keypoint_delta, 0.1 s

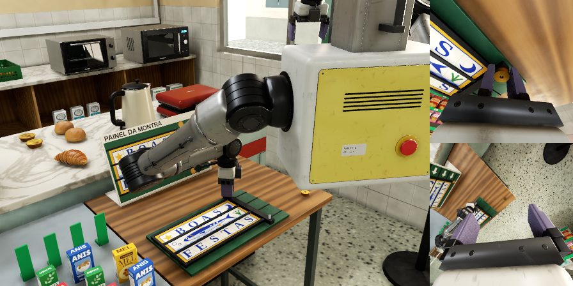R 302 153 1275, -2 98 20, 99 0 12, 94. L 30 652 1124, 0 100 0, 15 0 99, 27. Base. Camera 697, -1 39 92, 100 2 0

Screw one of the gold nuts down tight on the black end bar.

R500500500 L500502499515500484483500517 B500500500
